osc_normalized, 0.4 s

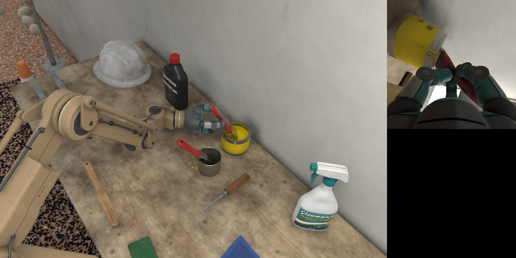R 657 -433 119, 14 -99 -6, -2 -7 100, 14, tips 0 -11 112, 17 10 118, -19 11 118. Camera -186 -485 941, 69 12 -72, 16 -99 0

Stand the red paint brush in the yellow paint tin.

[0.000, 0.000, 0.000, 0.000, 0.000, 0.000, 0.18, 0.000, -0.126, 0.036, 0.170, 0.099, 0.065, -0.157, 0.092, 0.066]
